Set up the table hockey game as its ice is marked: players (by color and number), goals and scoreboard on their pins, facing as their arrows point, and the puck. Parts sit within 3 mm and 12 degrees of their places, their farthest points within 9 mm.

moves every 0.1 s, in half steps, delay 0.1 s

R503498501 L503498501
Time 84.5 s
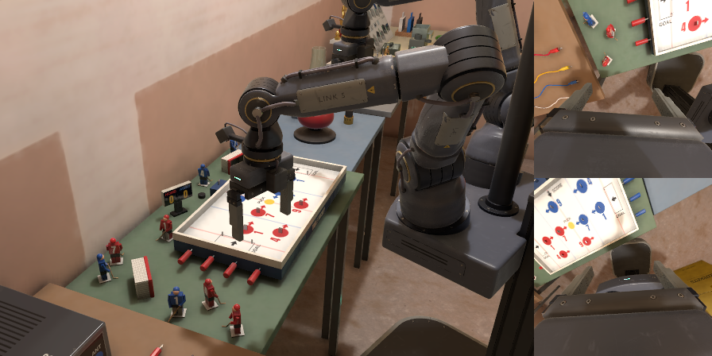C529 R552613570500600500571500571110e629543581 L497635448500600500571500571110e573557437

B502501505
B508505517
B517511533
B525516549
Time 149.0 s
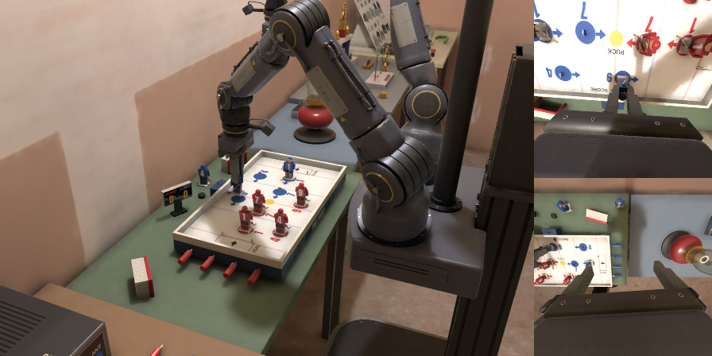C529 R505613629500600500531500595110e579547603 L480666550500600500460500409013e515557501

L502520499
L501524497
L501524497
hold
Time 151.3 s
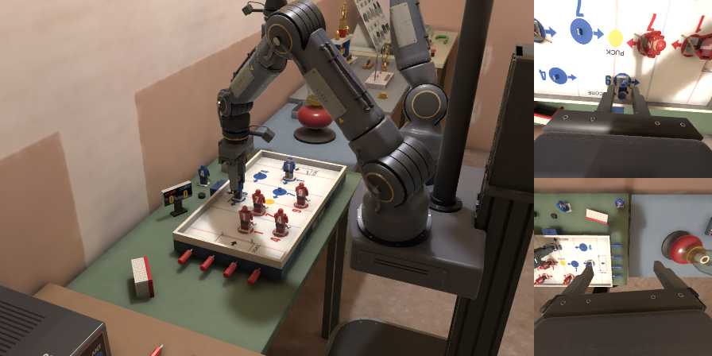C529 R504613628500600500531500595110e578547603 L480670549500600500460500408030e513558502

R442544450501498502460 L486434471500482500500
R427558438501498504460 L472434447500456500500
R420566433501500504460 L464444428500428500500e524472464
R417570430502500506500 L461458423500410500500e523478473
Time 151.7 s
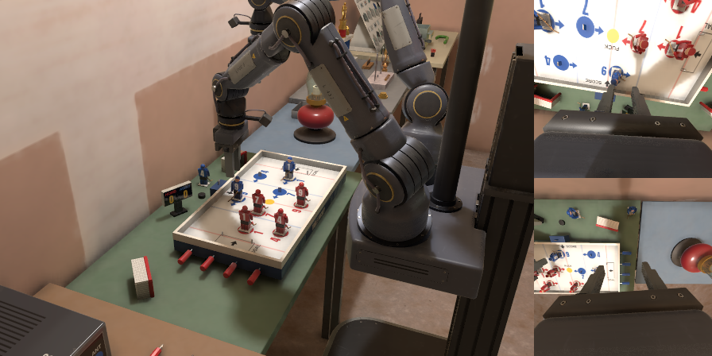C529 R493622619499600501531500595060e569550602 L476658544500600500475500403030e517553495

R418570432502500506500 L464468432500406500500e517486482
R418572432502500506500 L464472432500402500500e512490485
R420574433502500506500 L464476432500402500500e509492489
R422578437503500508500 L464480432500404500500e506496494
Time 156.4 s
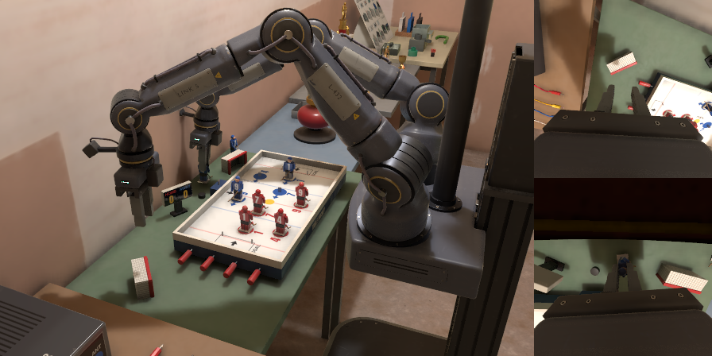C529 R453676587490599503527500596013e529583587 L437648472500600500519500598030e508559489

R537450497500418500500
R540464495500406500500
R542476494499400498500
R542480494499400498500
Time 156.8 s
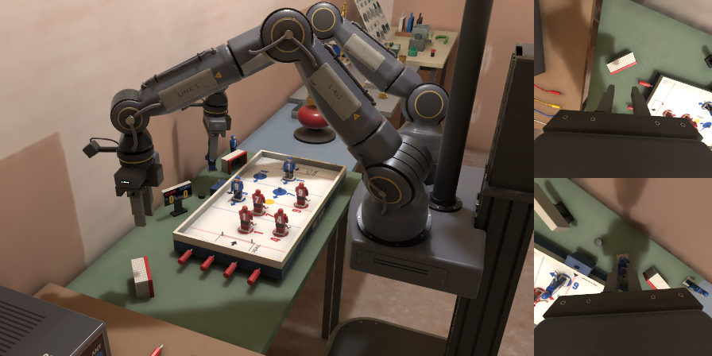C529 R460667586490599497466500594013e536574594 L437648472500600500519500598030e508559489

R543480496500400500500
R544482494500400500500
R546484493500398500500
R546486493500402500500
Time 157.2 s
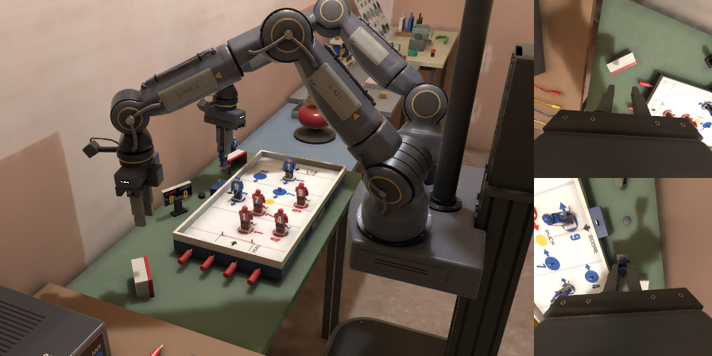C529 R469663584495599491411500546013e542572603 L437648472500600500519500598030e508559489

R547486495500400500500
R547488495500402500500
R547490495500400500500
R548490497500398500500
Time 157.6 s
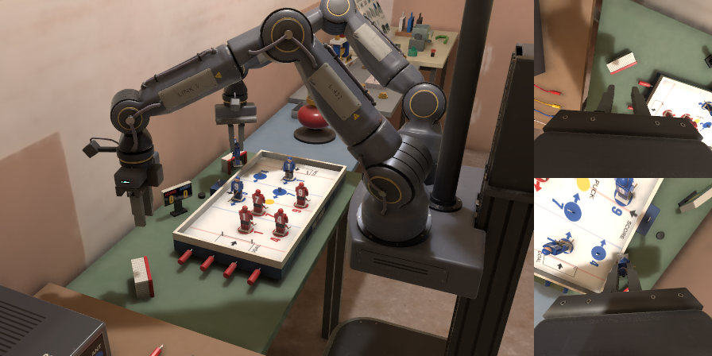C529 R479661583502599490403500475013e546571609 L437648472500600500519500598030e508559489

R548492497499400498500
R551496497499406498500
R553506496500420500500e517504522
R547518495500446500500
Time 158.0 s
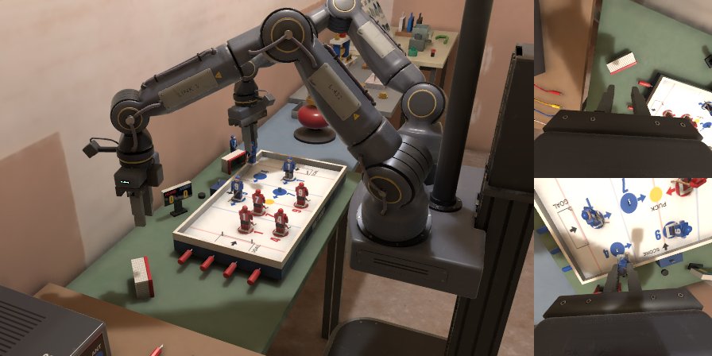C529 R489660582509599494443500418013e550571614 L437648472500600500519500598030e508559489

R529526497500472500500
R511524498
R503518501
R503510501500500500500
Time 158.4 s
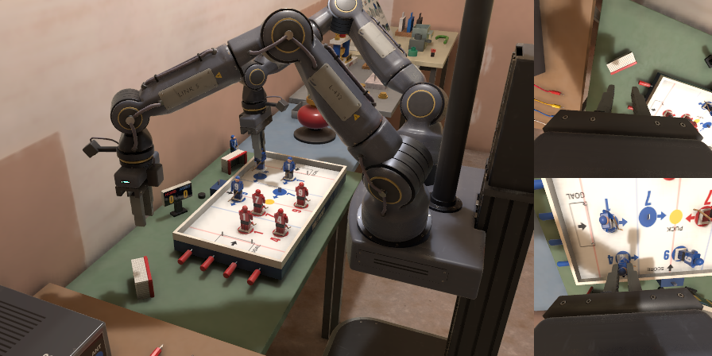C529 R494665582510599496460500409013e552572616 L437648472500600500519500598030e508559489

hold
hold
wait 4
R498500501
R496502501
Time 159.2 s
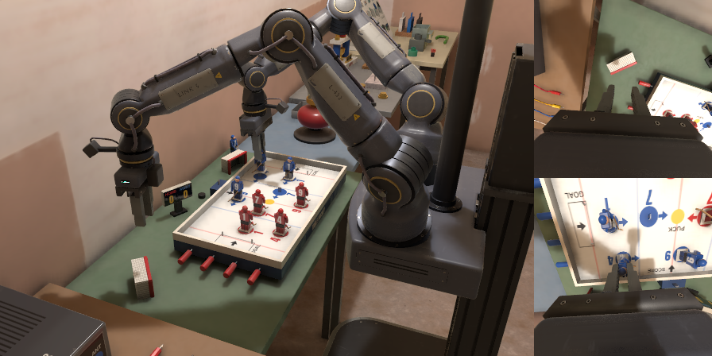C529 R494666582510599496460500409013e551572616 L437648472500600500519500598030e508559489

R498506501
R503512501
R503520501
R503524501
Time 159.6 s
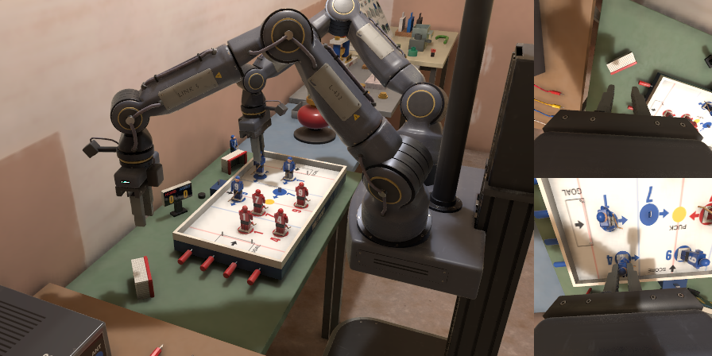C529 R493667582509599496460500408013e550573616 L437648472500600500519500598030e508559489

R503522501
hold
hold
hold
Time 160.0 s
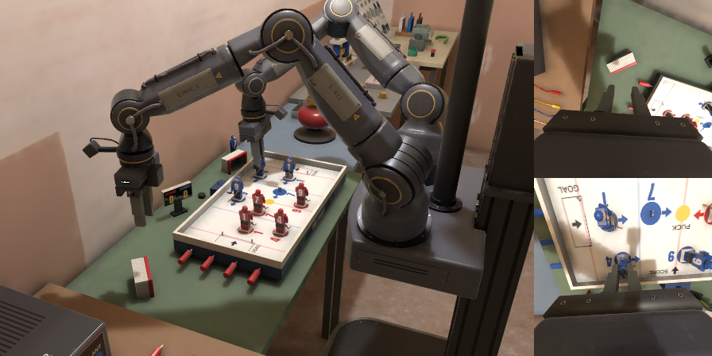C529 R494670582510599496460500408013e549575617 L437648472500600500519500598030e508559489

R503510501
R503512501
R502506499
R502500499500500500517
R502498499
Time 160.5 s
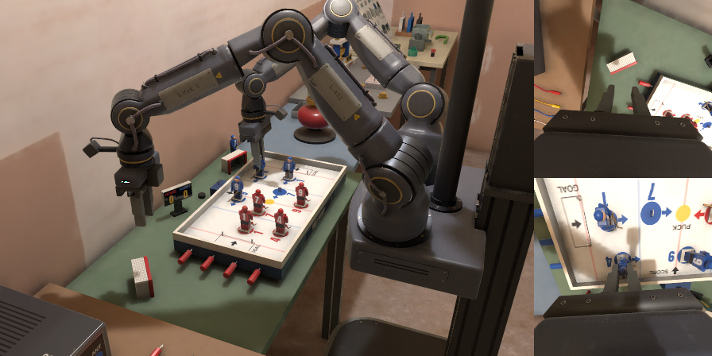C529 R494670582510599496460500408013e549575617 L437648472500600500519500598030e508559489

hold
L503498501
R503498501
hold
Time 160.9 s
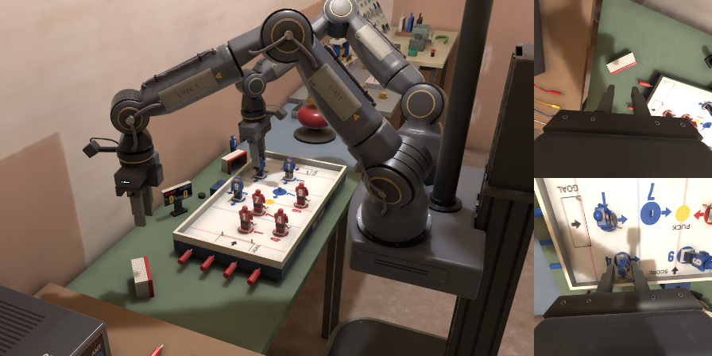C529 R493670582510599496460500408030e549575616 L437648472500600500519500598030e508559489

R503496501
R503484501
R499468503
R494456516500504500500
R488450537498516501518
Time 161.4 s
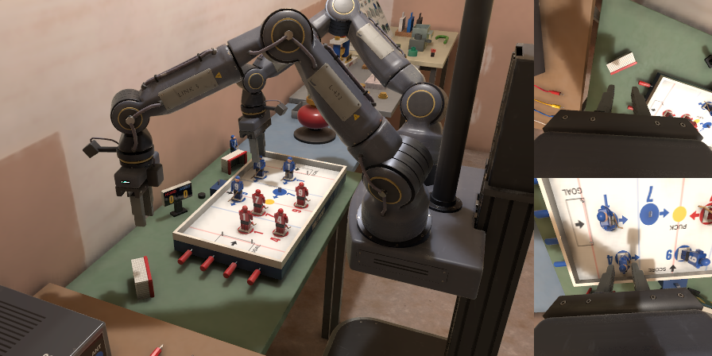C529 R493666583510599496460500409030e550573616 L437648473500600500519500598030e508559489

R478460568496544505500
R467476592497570509500
R461490608498588511500
R459498612501594512500
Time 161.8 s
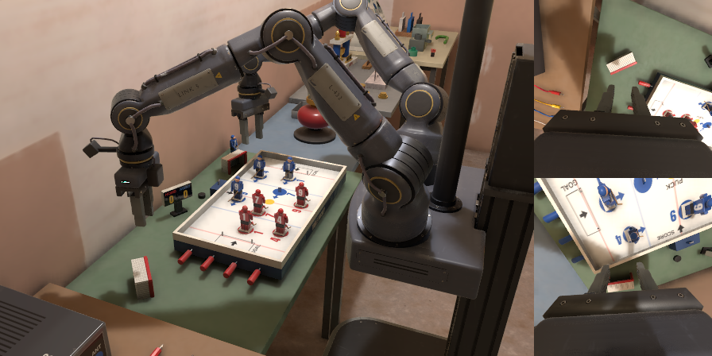C529 R487659598503600491429496430048e556571619 L437648473500600500519500598030e508559489

R458502614503598512500
R458508614503600512500
R462518612505596511500
R466528607508588509500
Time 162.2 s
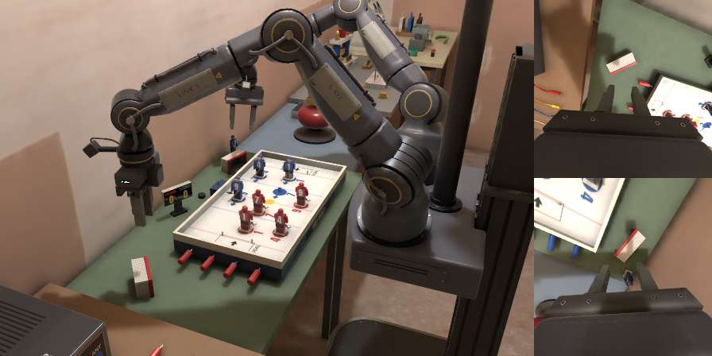C529 R478660623489599496401489496048e558572622 L437648473500600500519500598030e508559489

R474540580507562507500
R482550555505538504500
R492544527
R498530508501504502500
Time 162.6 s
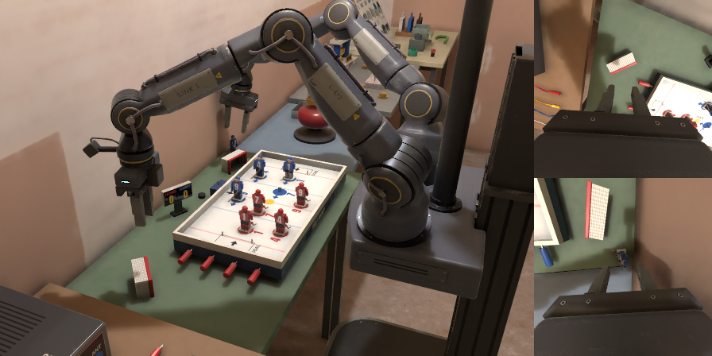C529 R473669639486599505407485535048e552578622 L437648473500600500519500598030e508559489

R502516499501500502500
hold
hold
hold
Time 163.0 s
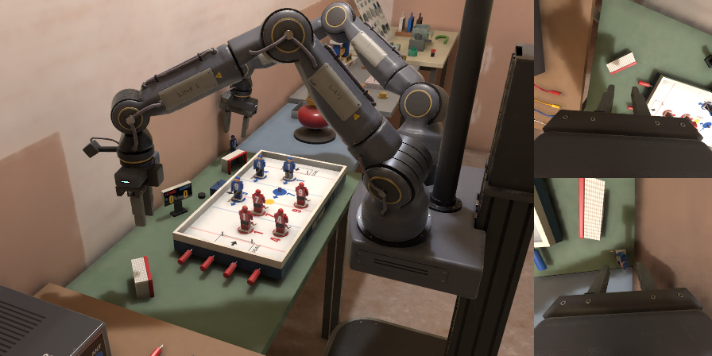C529 R473672639485599506408484535048e551580623 L437648473500600500519500598030e508559489

hold
R502510499
R502520499
R503528501
R503528501
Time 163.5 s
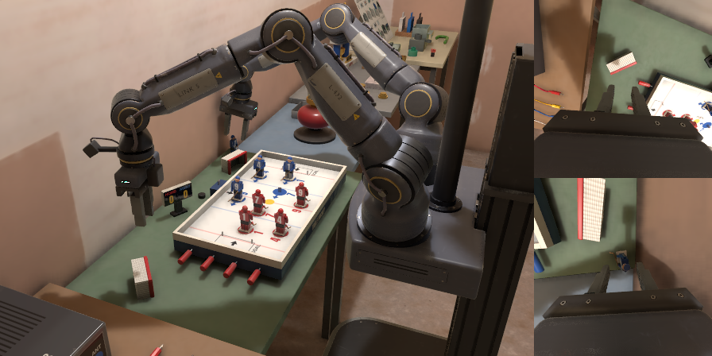C529 R473675639485599506408484535048e550581623 L437648473500600500519500598030e508559489

R504522499
R502514499500500500460
R502506499500500500460
R502500499500500500460
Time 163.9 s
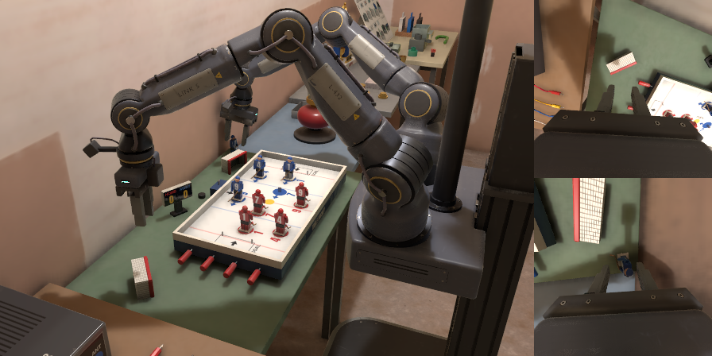C529 R473680639485599505408484535048e549583624 L437648473500600500519500598030e508559489

hold
R502498499500500500460
hold
hold
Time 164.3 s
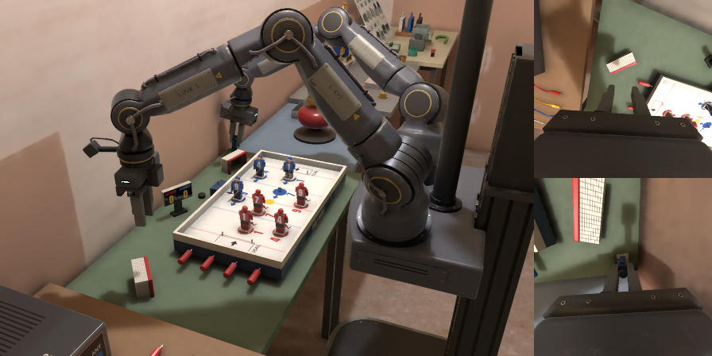C529 R473680639485599505408484535014e549584624 L437648473500600500519500598030e508559489

hold
R502496499
R502484499
R503464498
R507436486500508500500
R515416468499518498500
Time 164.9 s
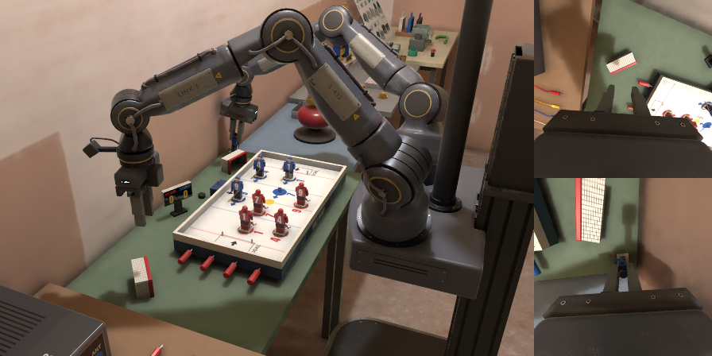C529 R473677639485599505408484535013e550582623 L437648473500600500519500598030e508559489

R529410440498538497500e525432466
R543418413497556495500e527428453
R550436395497566495500
R551454386496572493500
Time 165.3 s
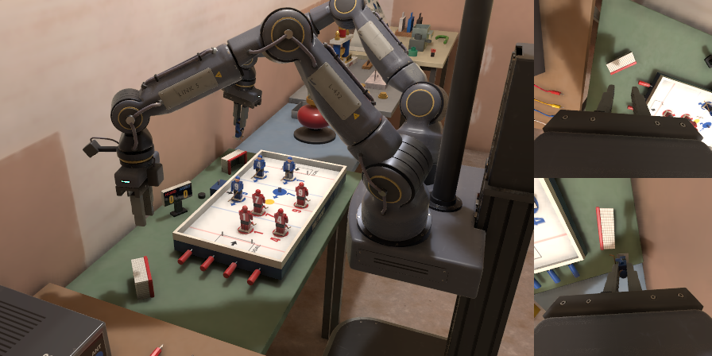C529 R478659627489599508420486558013e556567616 L437648473500600500519500598030e508559489

R554464380494576494500
R556472378492576496500
R558480377491576497500
R556488378492574498500
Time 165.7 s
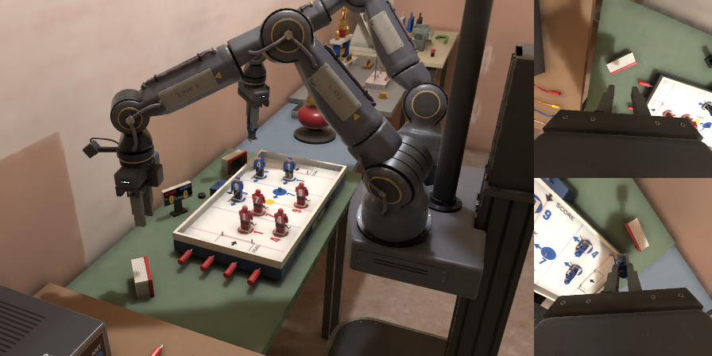C529 R489651602496600508460491591013e561555603 L437648472500600500519500598030e508559489

R554496375492574498500
R555502377492574498500
R551520382493566500500
R545536398494552502500
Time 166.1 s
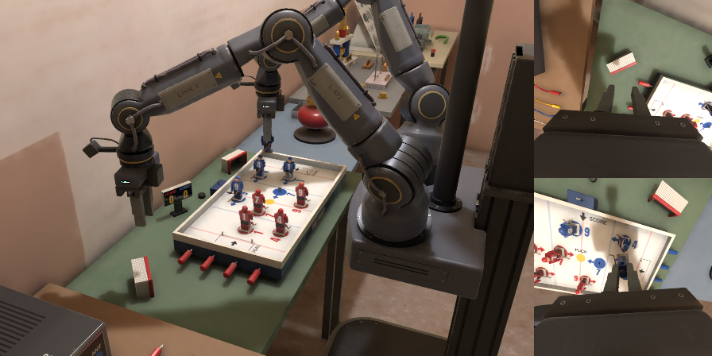C529 R501650576500600503514497599013e564549592 L437648472500600500519500598030e508559489

R533554430496534501500
R519562461497518499500
R508552483
R504532495
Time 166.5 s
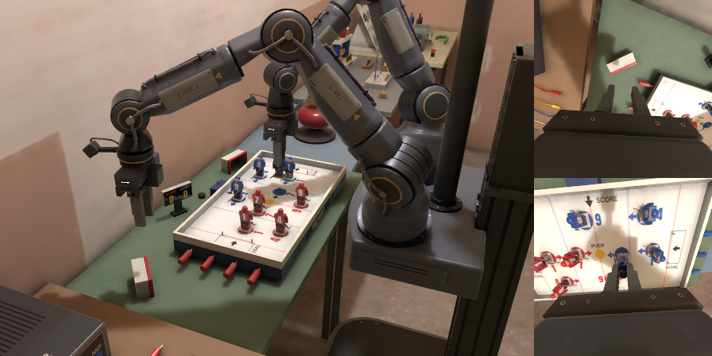C529 R508661560500600500540500592013e560549584 L437648472500600500519500598030e508559489

R503516501
R503508501
hold
R501500502
